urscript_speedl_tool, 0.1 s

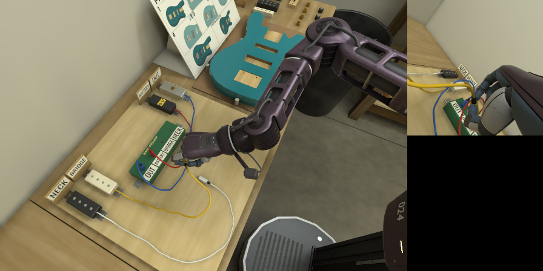R -41 528 233, -43 90 -3, -90 -43 -5, 2, tips 14 28 90, 16 49 91, 6 38 53, -8 35 47, -18 35 43. Base. Camera 656, 1 86 51, 100 -1 0

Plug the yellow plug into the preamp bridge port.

speedl(in_tool([-0.118, 0.061, 0.023, 0.00, 0.47, 1.05]), a=5)
rq_move(255)
set_thumb([0.000, 0.000, 0.000])
set_index([0.000, 0.000, 0.000])
set_middle([0.000, 0.000, 0.000])
set_ring([0.000, 0.000, 0.000])
set_little([0.000, 0.000, 0.000])
set_base([0.000, 0.000, 0.00])
